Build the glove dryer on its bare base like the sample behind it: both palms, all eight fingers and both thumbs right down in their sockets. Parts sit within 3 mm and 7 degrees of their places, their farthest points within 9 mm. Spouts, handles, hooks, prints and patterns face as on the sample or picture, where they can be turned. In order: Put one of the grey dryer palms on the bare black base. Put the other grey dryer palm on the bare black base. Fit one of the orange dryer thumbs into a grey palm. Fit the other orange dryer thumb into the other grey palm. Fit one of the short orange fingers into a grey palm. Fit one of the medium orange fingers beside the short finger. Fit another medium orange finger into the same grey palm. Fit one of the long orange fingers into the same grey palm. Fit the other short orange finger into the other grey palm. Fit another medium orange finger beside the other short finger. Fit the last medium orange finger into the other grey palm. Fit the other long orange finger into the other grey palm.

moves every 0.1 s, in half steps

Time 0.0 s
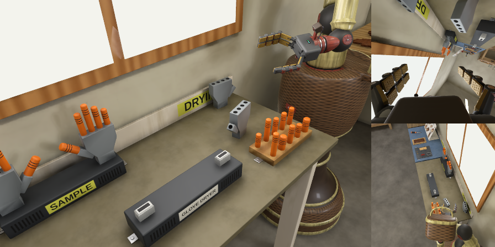C534 R563591476402507483519539410132e648494535

R501496504
B499501499
B498505497
B496510493
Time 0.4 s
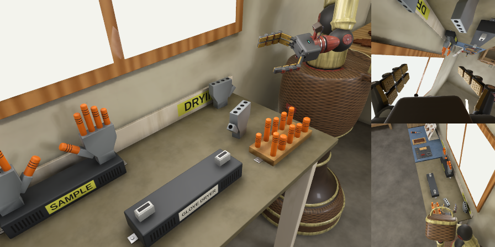C534 R564591476402507483518539410132e649494535

B494516489
R504498499 B492521486
B490526483
B488530480
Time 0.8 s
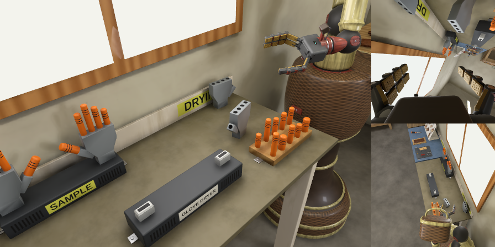C534 R568591473401507487514539409132e655494530

B487535476
B486539474
B484543471
B482546469
